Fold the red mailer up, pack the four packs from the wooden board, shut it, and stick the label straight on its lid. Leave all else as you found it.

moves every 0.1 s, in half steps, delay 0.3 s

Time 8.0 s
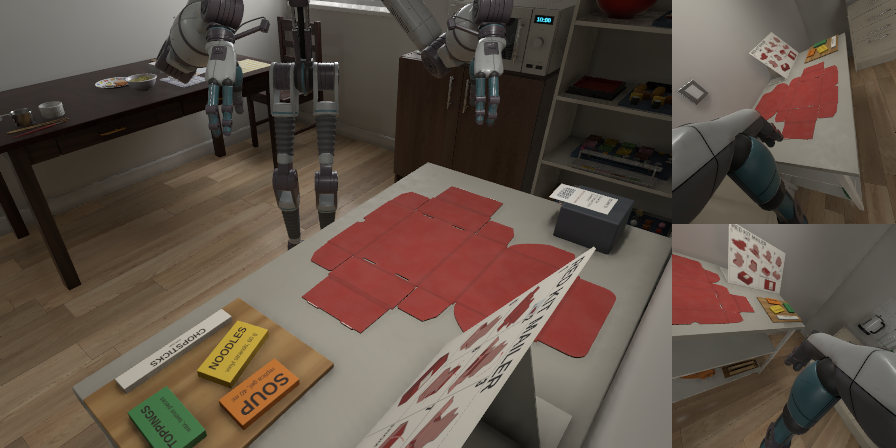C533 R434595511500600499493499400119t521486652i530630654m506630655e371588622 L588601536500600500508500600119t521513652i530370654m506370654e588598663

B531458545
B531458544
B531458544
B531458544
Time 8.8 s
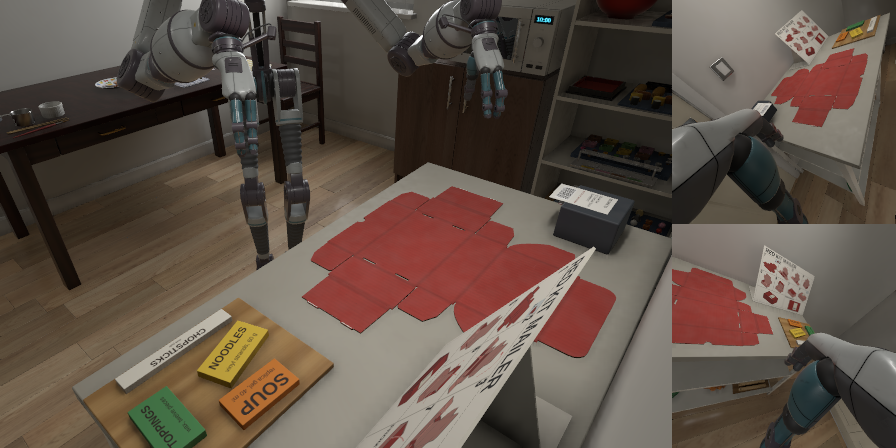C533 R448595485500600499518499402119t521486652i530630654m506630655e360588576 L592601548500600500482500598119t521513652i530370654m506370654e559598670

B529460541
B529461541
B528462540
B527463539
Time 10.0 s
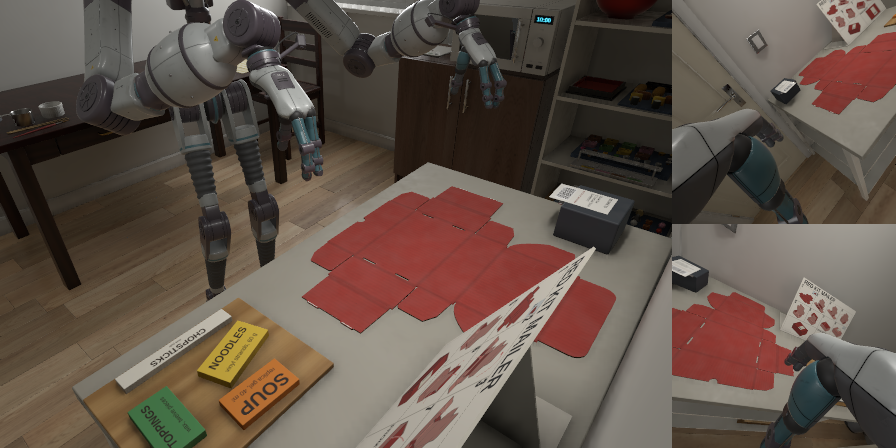C533 R477595456500600499550499413119t521486652i530630654m506630655e363588512 L591601563500600500450500587119t521513652i530370654m506370654e520598668

B520472529
B519473528
B518474527
B517475526
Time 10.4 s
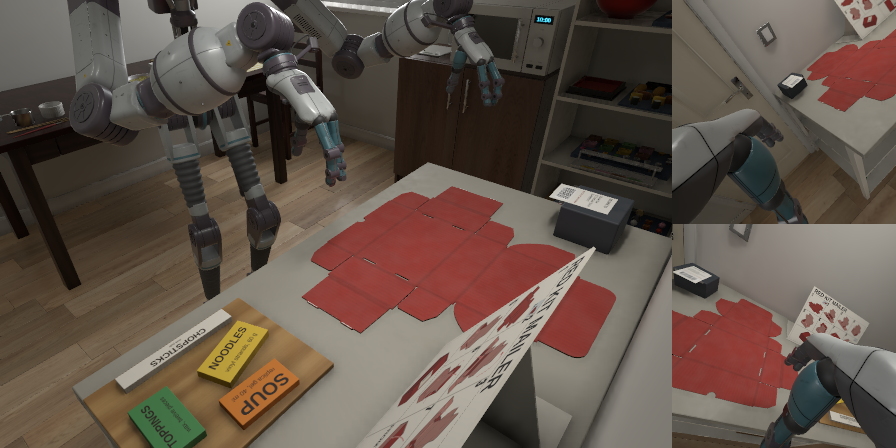C533 R487595450501600499558499418119t521486652i530630654m506630655e368588495 L590601568500600500442500582119t521513652i530370654m506370654e509598665

B516477524
B516478522
B515480521
B513481519
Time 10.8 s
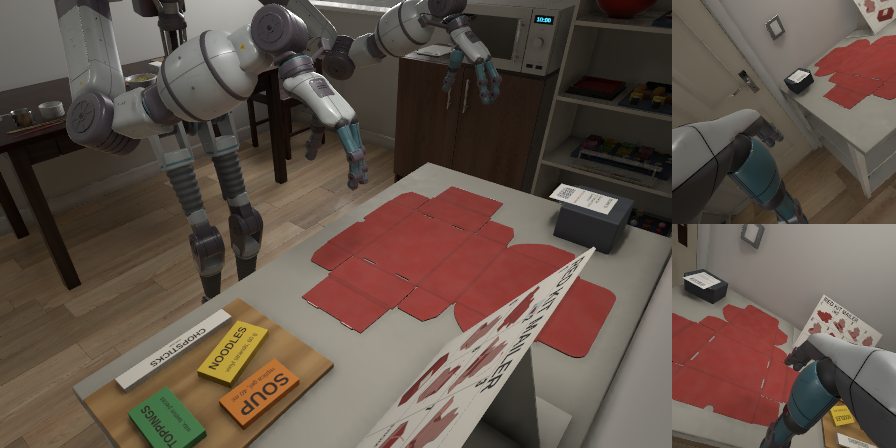C533 R495596446501600499564499423119t521486652i530630654m506630655e373588482 L589601571500600500436500577119t521513652i530370654m506370654e501598662

B512483518
B511484516
B510486515
B509487513
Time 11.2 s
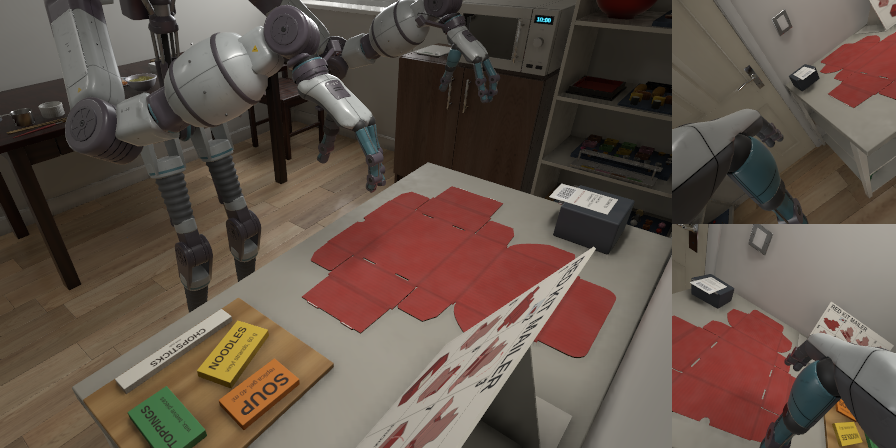C533 R502596443501600499568499427119t521486652i530630654m506630655e378588471 L588602574500600500432500573119t521513652i530370654m506370654e494598659

B508489511
B506490510
B505492508
B504494507
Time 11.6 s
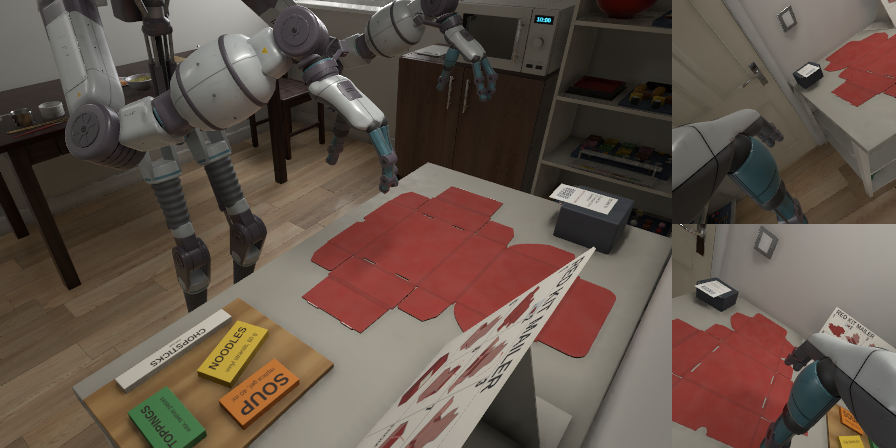C533 R507595441501600499571499430119t521486652i530630654m506630655e381588464 L587601576500600500429500570119t521513652i530370654m506370654e490598657

B503496504
B502497503
hold
hold
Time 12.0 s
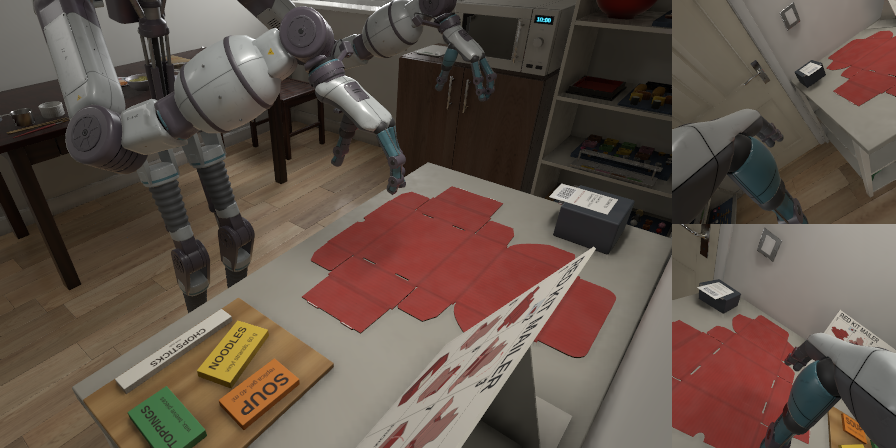C533 R509595440501600499573499432119t521486652i530630654m506630655e384588460 L586601577500600500427500568119t521513652i530370654m506370654e487598655

hold
hold
hold
hold
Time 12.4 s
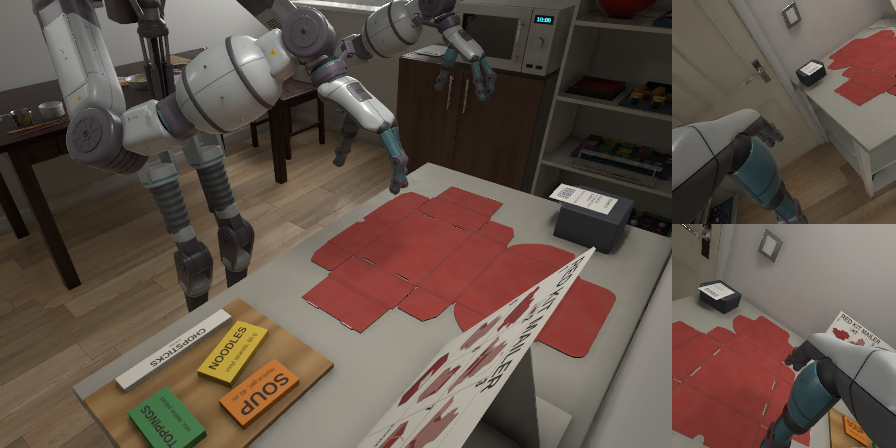C533 R510596440501600500574499432119t521486652i530630654m506630655e384588459 L586602577500600500427500568119t521513652i530370654m506370654e487598655

R500504500 L500504500
R497526501501500503500e507532517 L497524501501500503500e504500520
R497554503503500503500e515572530 L496548505503500503500e510504541
R498576506e520600536 L496566505503500503500e512514552
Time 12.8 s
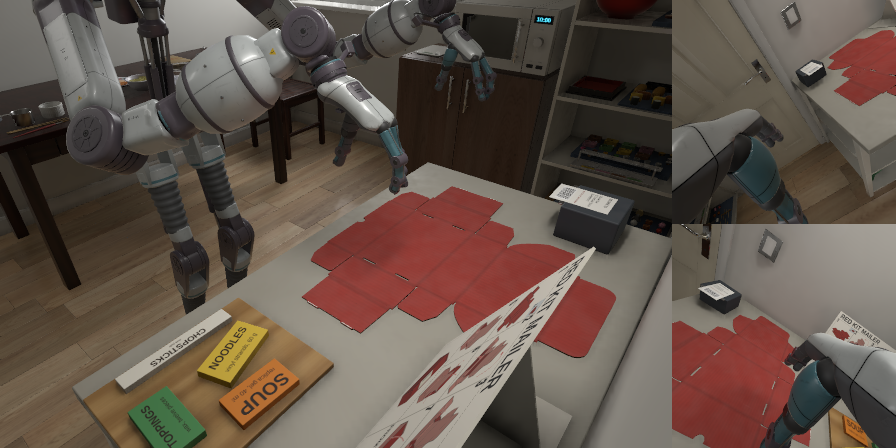C533 R510595440501600499574499432119t521486652i530630654m506630655e384588459 L586602577500600500427500568119t521513652i530370654m506370654e487598655

R501558503e526598531 L500556500e516516549
R503528497e531584527 L503532497e519510544
R503514499496500499500e536574524 L503516497497500497500e522506541
R501496496497500497500e535554522 L503500497495500496500e522494537
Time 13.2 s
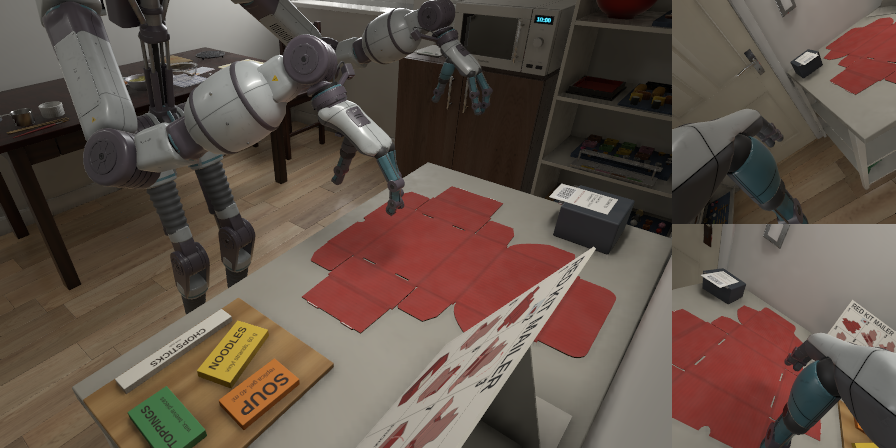C533 R509608441499600502574502432119t521486652i530630654m506630655e386600465 L585613578498600502427497568119t521513652i530370654m506370654e488600662

R503482499e526522517 L505488497e515484526
R503484499e511500510
hold
R498512499499500502500 L497508501
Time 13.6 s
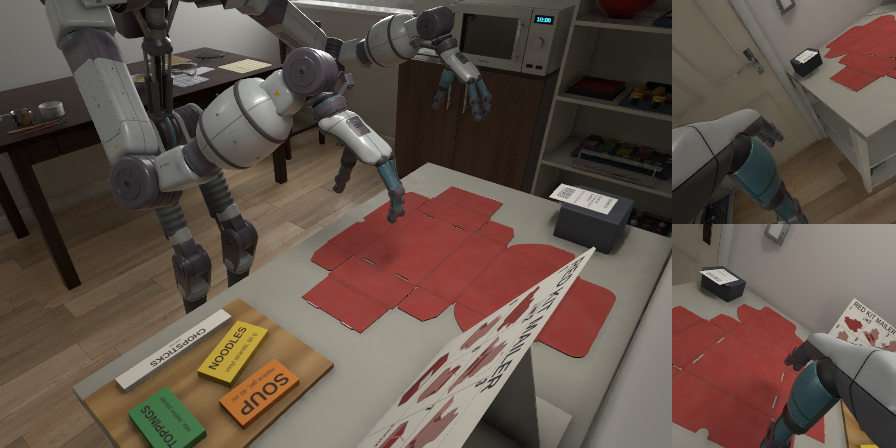C533 R510610440501600500573499432119t521486652i530630654m506630655e392616470 L586615577500600500426500568119t521513652i530370654m506370654e492601670

hold
R514502477501500503500t500503501i500497501m500496500e502478469 L499500472t500497501i500503501m500504500
R532506441504500506500t500507501i500493501m500493500e514452446 L496502427501500503500t500493501i500507501m500507500
R547508408506500506500t500510501i500490501m500490500e522428425 L497500392503500503500t500490501i500510501m500510500
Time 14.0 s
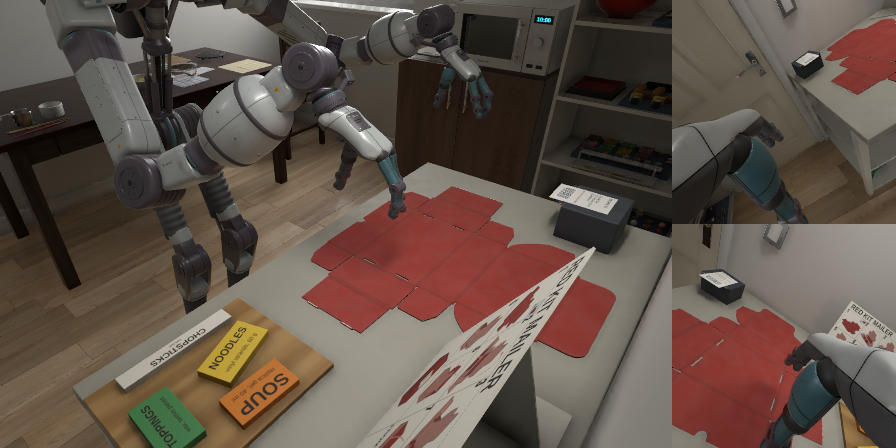C533 R510609440501600500574499432119t521486652i530630654m506630655e394616471 L586614577500600500427500568119t521513652i530370654m506370654e493599672

R551512397508500507500t500511500i500490500m500489500e528424433 L499500380505500504500t500489500i500510500m500511500
R549512396508500507500t500510500i500490500m500489500e539430452 L497502381505500504500t500490500i500510500m500511500
R551506403506500506500t500510500i500490500m500489500e552436471 L497498386503500503500t500489500i500510500m500511500
R551508407506500506500t500511500i500489500m500489500e557434481 L497498387501500503500t500489500i500511500m500511500
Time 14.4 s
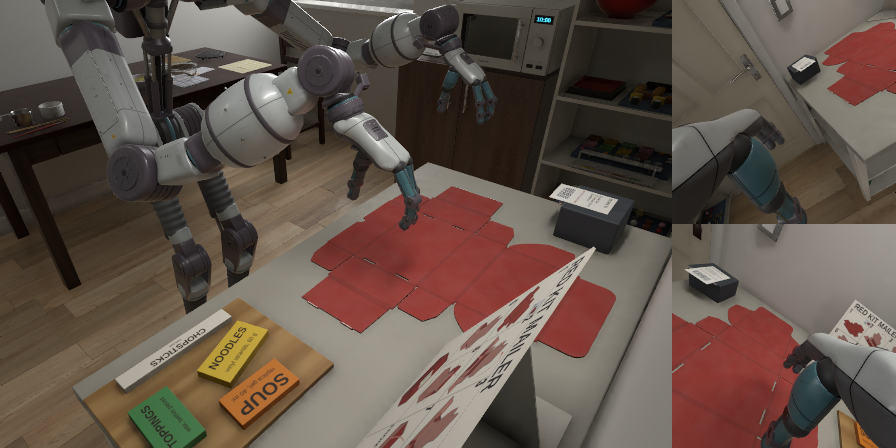C533 R516609428497600502574504432106t522495653i530620655m506622654e396607462 L586614562499600501426498568106t522505653i530380655m506378654e498600663

R551514407507500504500t500511500i500490500m500489500 L497498387501500503500t500489500i500510500m500511500
R545532414505500504500t500511500i500490500m500489500 L497498386503500503500t500489500i500510500m500511500
R538560428504500506500t500505500i500498500m500499500 L495500385503500503500t500495500i500502500m500501500
R528582452t501516499i500490499m500495499 L495500385503500503500t501484499i500510499m500505499
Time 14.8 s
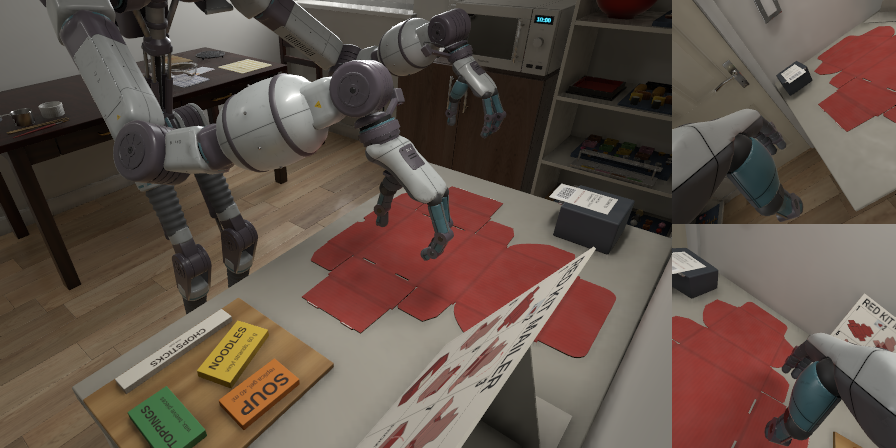C533 R526611408490599508573513433079t522508653i530607655m506608654e407593454 L585614539496600504426494567079t522492653i530393655m506392654e507602643

R519582475500500500500t499500500i500498500m500498500 L497496386501500503500t500501500i500502500m500502500
R510576489t499500500m500499500 L497496386501500503500t499500500m500501500
R506560496t499495500i500502500m500499500 L495498387501502503500t499505500i500498500m500501500
R503538497t500499500m500499500 L495498385503502503500m500501500
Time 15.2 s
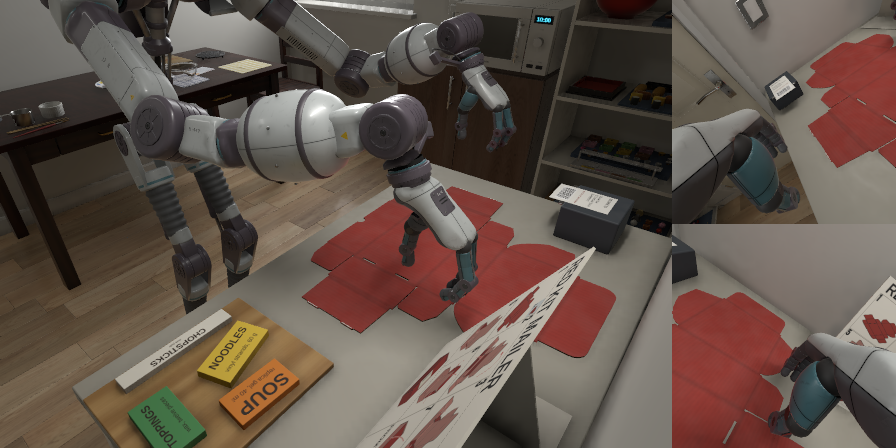C533 R533623395486598512573518434058t522521653i530598654m506601654e418581454 L584614515493599507426490567058t522479653i530402654m506399654e512601621

R501518498 L497498386504500501500
L495498385502500501500
L495500387501500503500
L497500387501500503500
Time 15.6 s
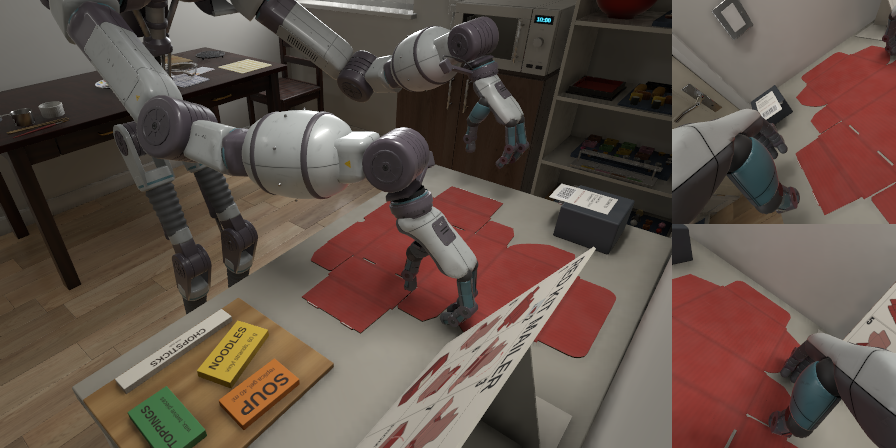C533 R534634394487598511573517434061t521517653i530599654m506599654e420582456 L584613491489599509427486567061t521483653i530401654m506401654e515597598

L499500388502500501500
L499518392502500501500
L501542401
L503568427
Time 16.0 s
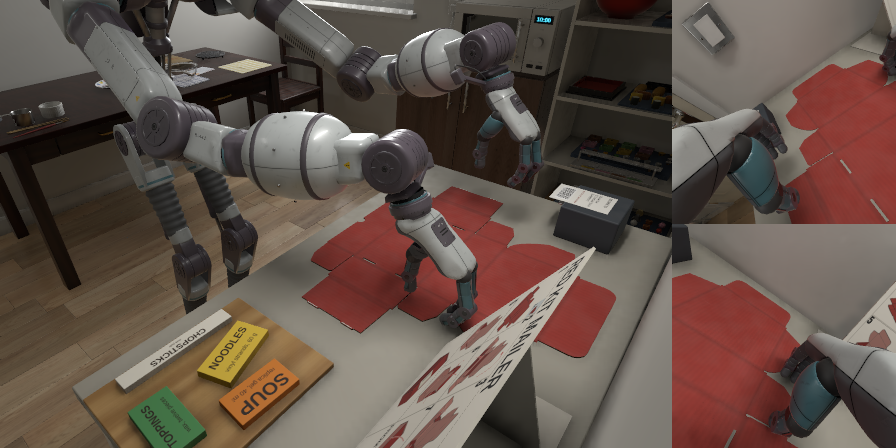C533 R534634394487599511573517434061t521518653i530599654m506599654e420582456 L583613468487599512428483567061t521483653i530401654m506401654e515590576

L507584458
L511584485
L509568497
L504542499
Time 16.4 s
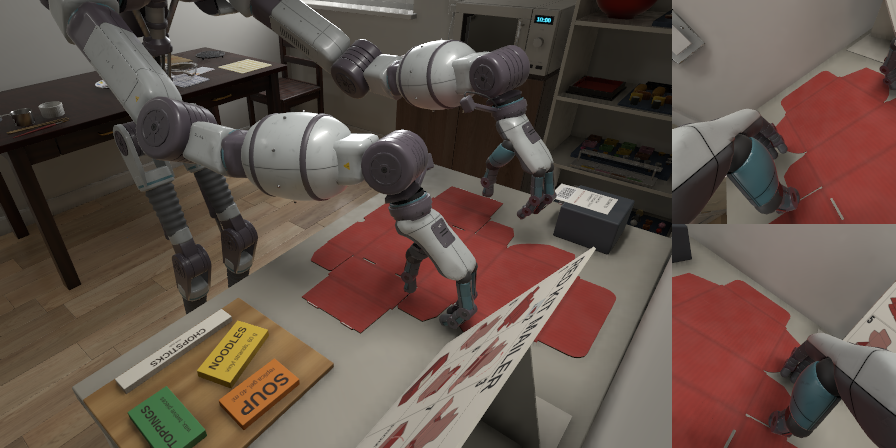C533 R534634394487599511573517434061t521518653i530599654m506599654e420582456 L583622450486598513428481567061t521483653i530401654m506401654e511581557

hold
hold
hold
hold
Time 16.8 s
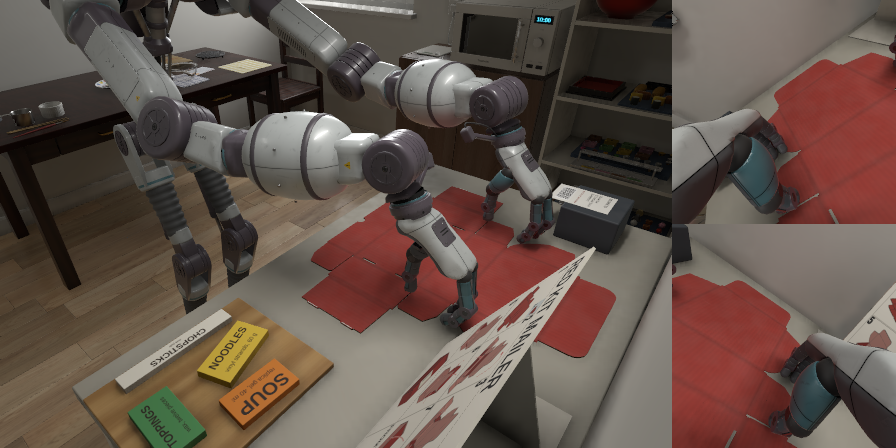C533 R534634394487599511573517434061t521518653i530599654m506599654e420582456 L584634449487598512428482567061t521483653i530401654m506401654e508583554

hold
L502502501
L502502501
hold
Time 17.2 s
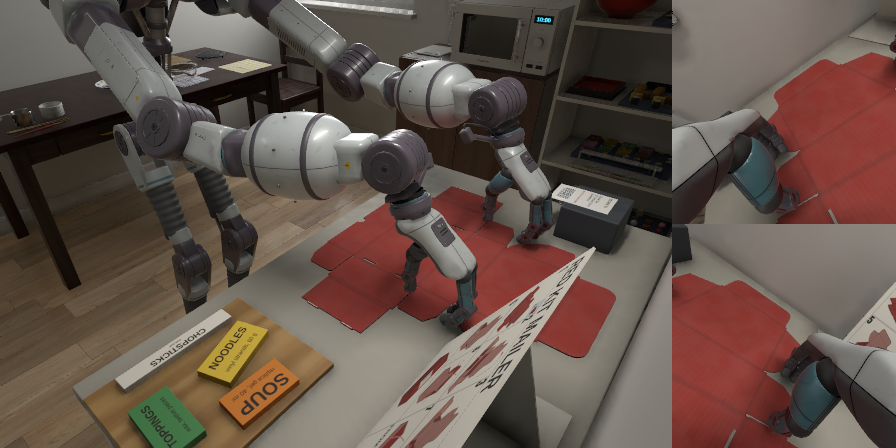C533 R534634394487599511573517434061t521518653i530599654m506599654e420582456 L584634449487598512428482567061t521483653i530401654m506402654e508583554

hold
R500502500 L500502500
R502508501 L499506502
R501512503 L501512503
R501514503 L501516504
R501516503 L501518504
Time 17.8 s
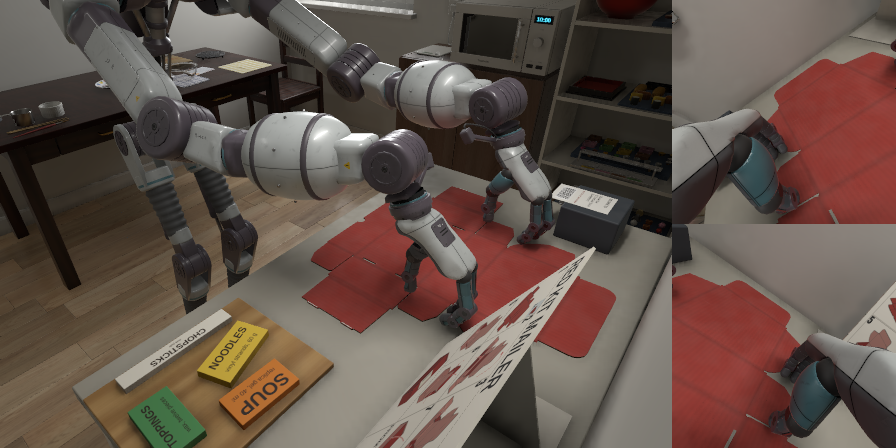C533 R534634394487599511573517434061t521518653i530599654m506599654e420582456 L584634449487598512428482567061t521483653i530401654m506402654e508583554

R502518501 L501516504
R502516501 L501514503
R502514501 Li500500501
R499512502i501502501 L501512503
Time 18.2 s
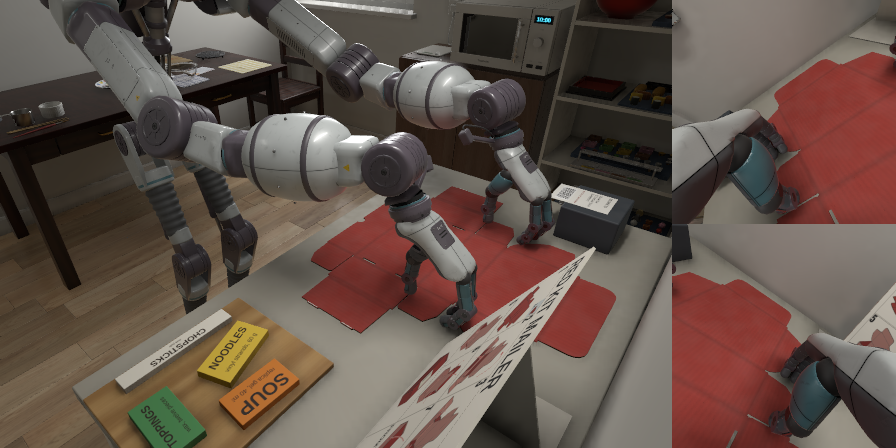C533 R535635394488599510573516433060t521518653i529598654m506599654e420582457 L584635449488599511428484567061t521483653i530402654m506402654e508584555

R491512508 L494512511
R482510517 L483510520
R467510531i501501501 L469510532
R457508541 L458508539i500503500
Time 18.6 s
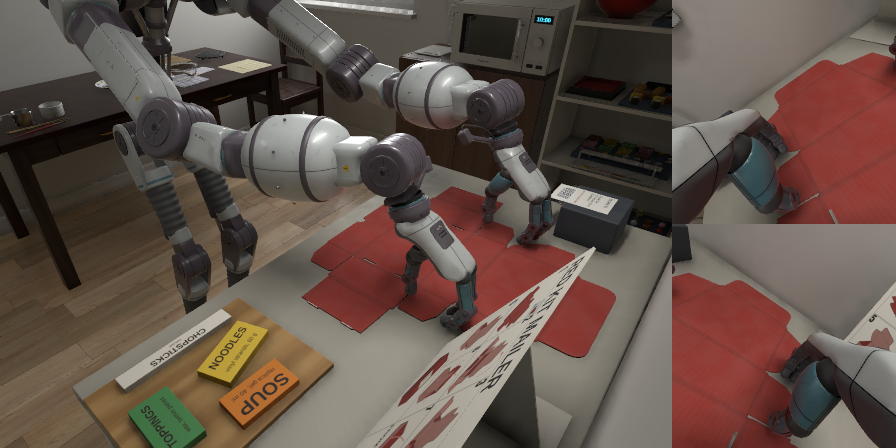C533 R534635394489599510573515433061t521518653i529598654m506599654e419584457 L584635449488599510428484567061t521483653i530401655m506401654e508585556

R450504543i501497500 L452504543i500504500
R450502543 L450502543i500504500
R452500543i500496499 L453498541
R454498544i500497500 L453498541
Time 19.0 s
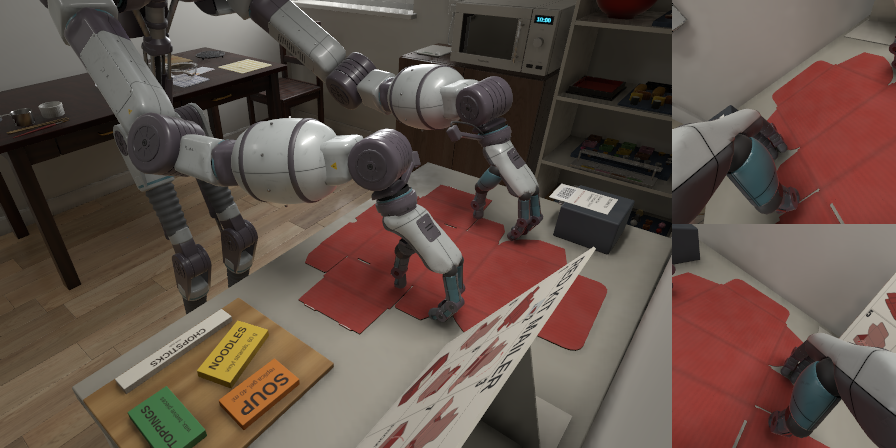C533 R529635400489599510573514433063t521518653i530602655m506599654e412591457 L579635455489599510427485567062t521483653i530399655m506402654e507592563

R452498543 L452498543
R450500543i499500500 L452502545501500503500i500499499
R452506545 L452504543
R452510545i499501500 L452508543i500499500
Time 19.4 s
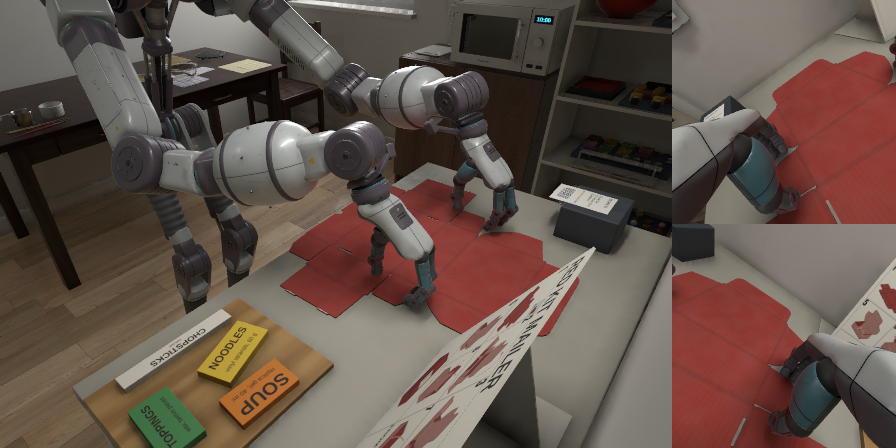C533 R520635408488599510573516433061t521517653i531598655m506599654e401601458 L570634463488599511427484567060t521483653i530403655m506402654e505601574

R450512543 L452510543
R455510540 L455512540
R471508524 L472512527
L488510511
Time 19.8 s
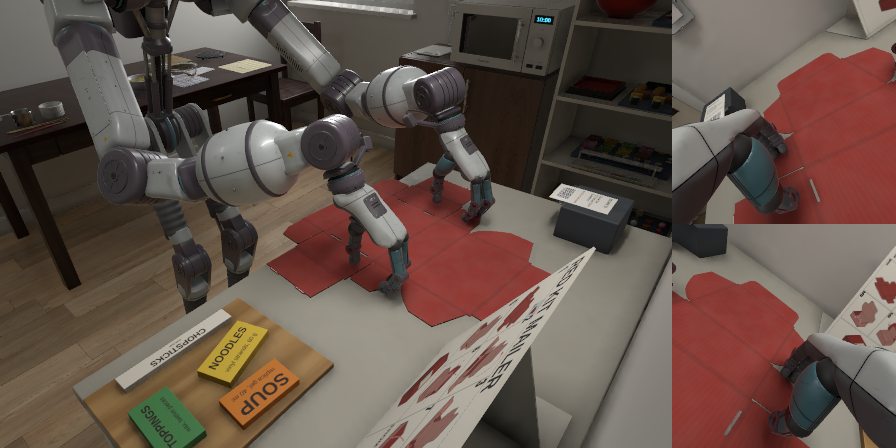C533 R510635417488599510573516433061t521517653i530599655m506599654e391609460 L560635472488599511427483567061t521483653i530402654m506402654e502608584

hold
Ri500498499
L500510500i500501500
R500506500501502503500
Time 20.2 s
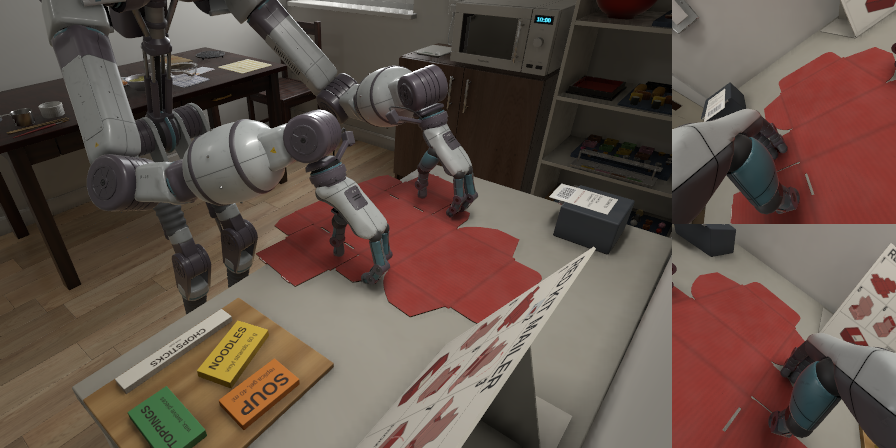C533 R503635423488599510573515433062t521517653i530600655m506599654e385613462 L554635477488599510427484567062t521483653i530400655m506402654e500612590

hold
R500506500501500503500i500499501
R503502497 L503506499
R508492490 L512492489
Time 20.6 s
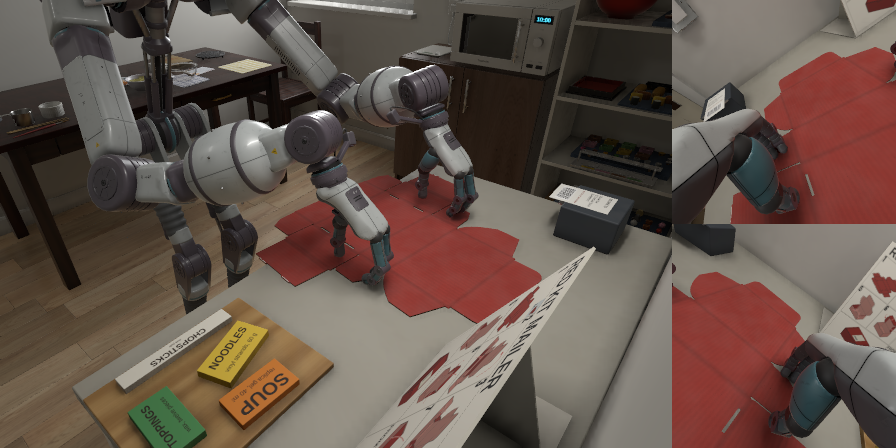C533 R504635423488599511573516433061t521517653i530599654m506599654e385612462 L554635477488599511427484567061t521483653i530401655m506402654e500612590

R512486483 L525478476i499501500
R513496481 L540478461
R507514485i500501500 L545494458i500499500
L535518469i500499500
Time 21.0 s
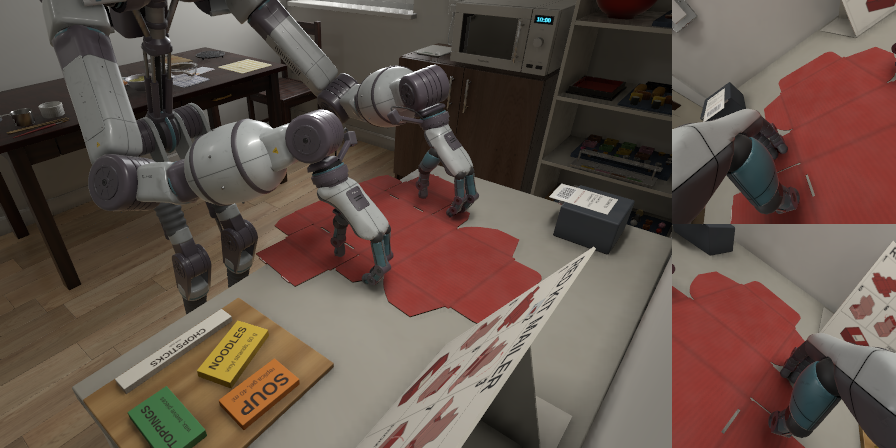C533 R504635422487599511573517433061t521517653i530598655m506599654e386612461 L555635477488599511428483567061t521483653i530402655m506402654e500611589

R501508498 L523526480
L511522491
hold
Ri500502500
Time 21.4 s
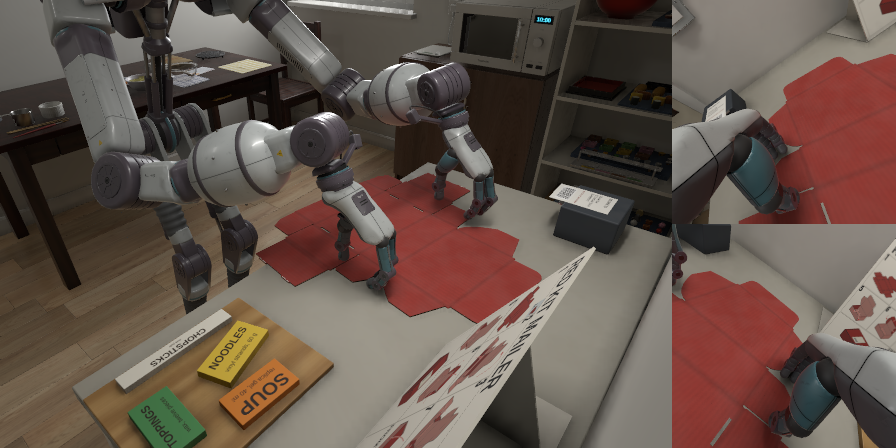C533 R506635419487599511573517433060t521517653i530597655m506599654e388610461 L563633469487598512428482567061t521483653i530401655m506402654e504605580

hold
hold
L500502500
Ri500503500 L500504500
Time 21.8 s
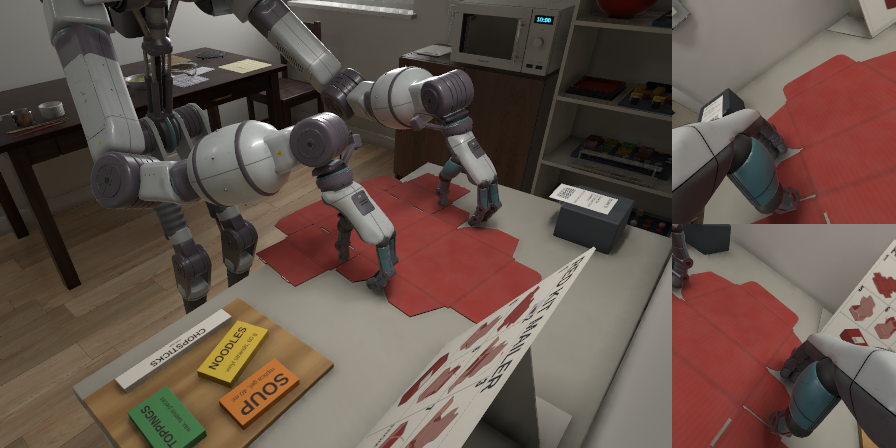C533 R506635419487599511573517433060t521517653i530597655m506599654e388610461 L564635468487598512428482567061t521483653i529401655m506402654e503605579

R500506500 L500508500
R499508502 L499512502
Ri500503500 L497514501i501500500
R498510506 L494512504
R494510511 L488510511
R494508513 L482510515
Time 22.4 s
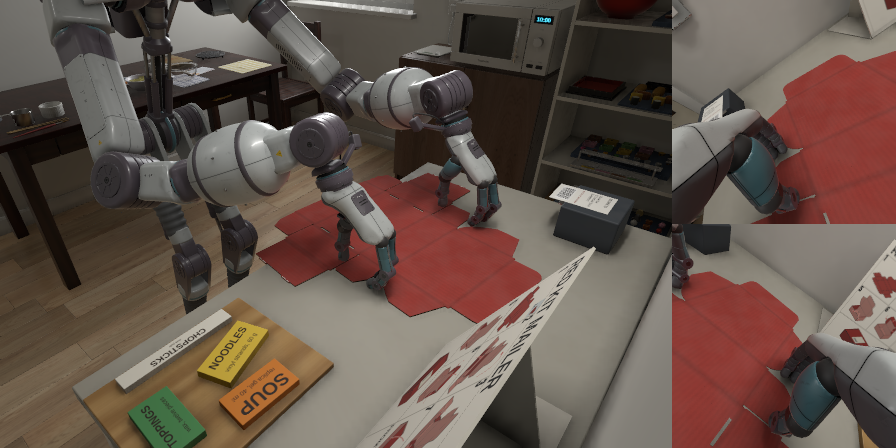C533 R506635419487599511573517433061t521517653i530598654m506599654e388611461 L564635468487599511428483567061t521483653i529402654m506402654e503605579

R494508511i501500501 L481510521
R496508507i501498501 L480508523
R496508507i501497501 L480506523
R496508507i501496500 L481506521i499502501
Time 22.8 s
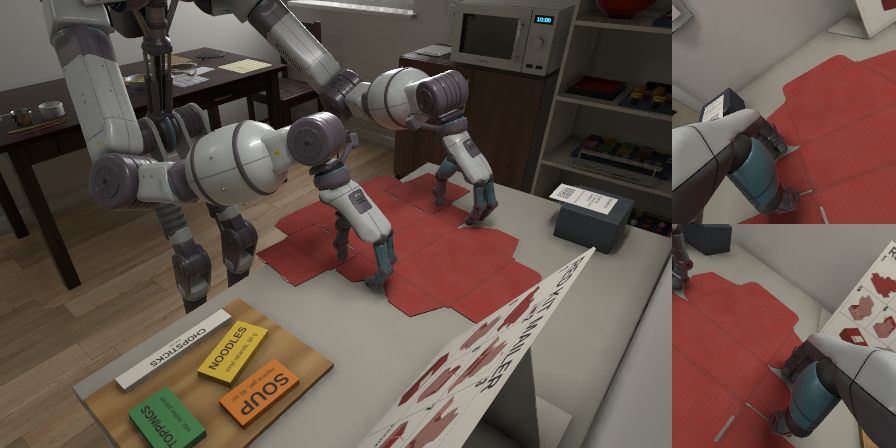C533 R505635421488599510572516433063t521517653i529602654m506599654e386612461 L562636470488599511427484567062t521483653i530400654m506402654e502607582

R496508507i501495500 L481506521
R496508507i500495500 L478506522
R496506507 L478506522i500503500
R496506507i500496500 L484506516
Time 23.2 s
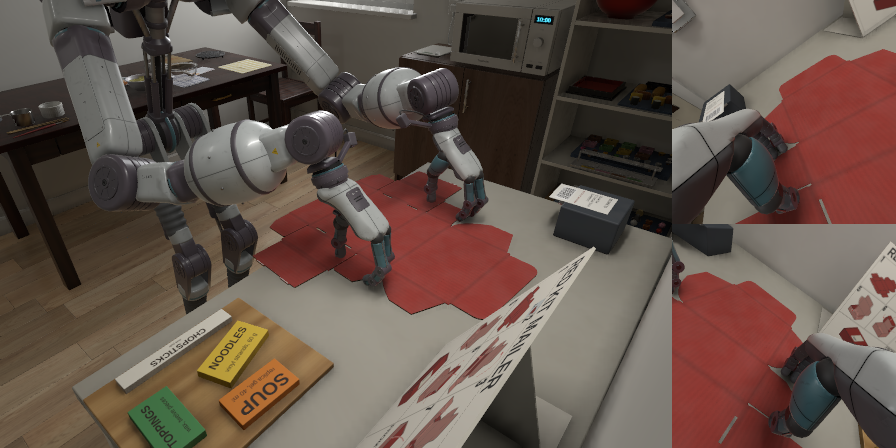C533 R504635422488599510572515433063t521517653i530602655m506599654e386612462 L558635474488599511427484567062t521483653i530400655m506401654e501610586

L491506508
R499508502i500498500
hold
hold
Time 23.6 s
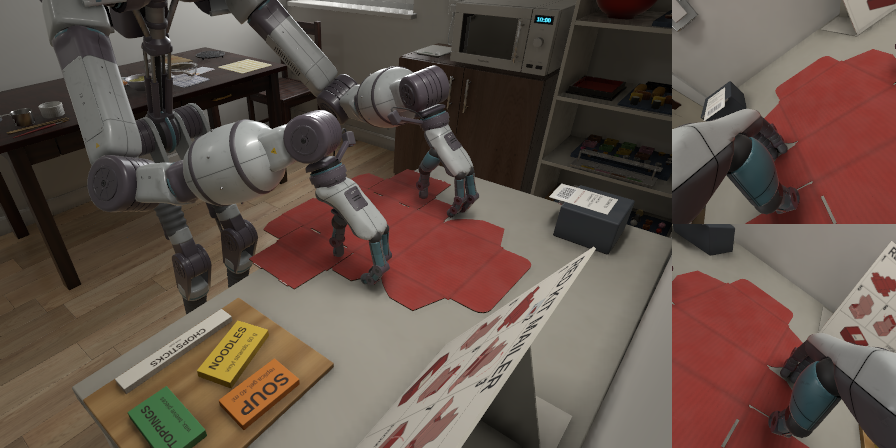C533 R503635423488599511572516433061t521517653i530598655m506599654e385613462 L554635478488599511427484567061t521483653i530402655m506401654e500612590

R501500503i499500500 L499502504500500500500
R508464502495500496500i499501500 L494482517495500496500i500501499
R516422501489500488500t500499500i500502500m500501500 L491464535488502492500i500500499
R530396497484502484500t500495500i500506500m500505500 L486462554480502485500
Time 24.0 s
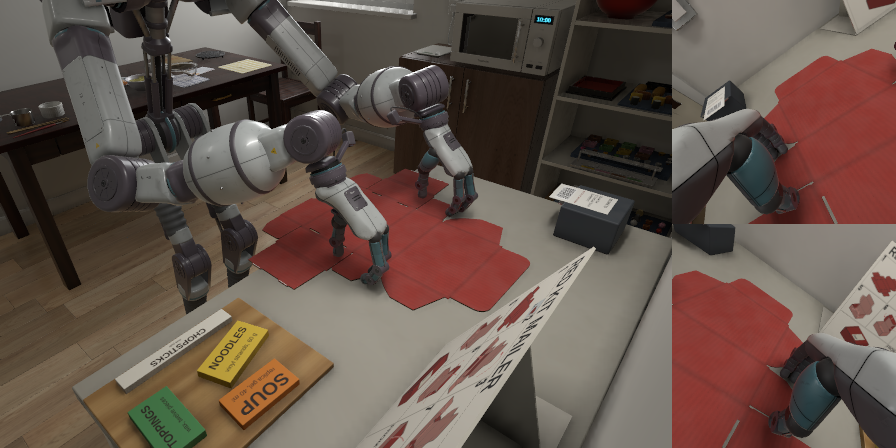C533 R503635423488599511573516433060t521517653i530597655m506599654e385613462 L554635478488599511427483567061t521483653i530402655m506401654e500612590

R544406493484502484500t500492500i500509500m500508500 L482482568473502481500i500498500
R572436486486500485500t500489500i500511500m500510500 L478498573469502477500
R593462473486500485500t500489500i500512500m500511500 L480498574469502477500
R605480467486502485500t500488500i500512500m500511500e559464498 L480498574469502477500
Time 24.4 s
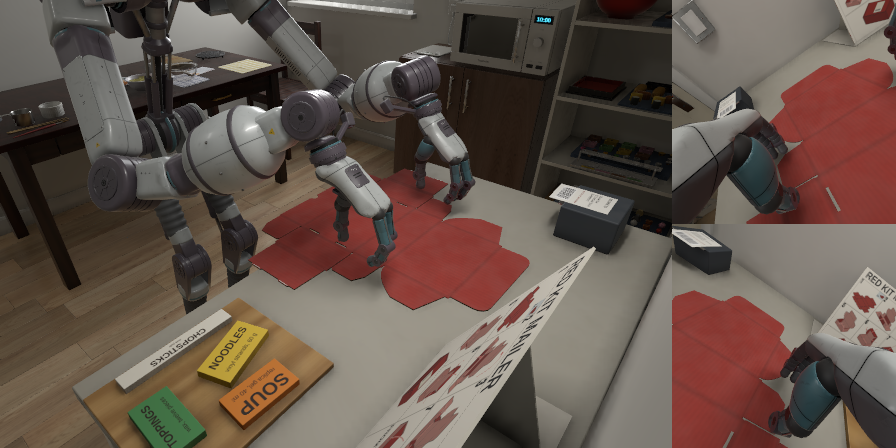C533 R507622422495600504573507432063t521516653i530599655m506600654e387611460 L553630484494600503427493568060t521483653i530403654m506401654e498615600

R606488465484502484500t501489500i500511500m500511500e550450481 L480500574468502477500
R606492465487500487500e559444481 L477500577468502477500
R607494463492500491500e575442497 L475500576471500478500
R609502464t500499500e589438512 L478508573482500486500
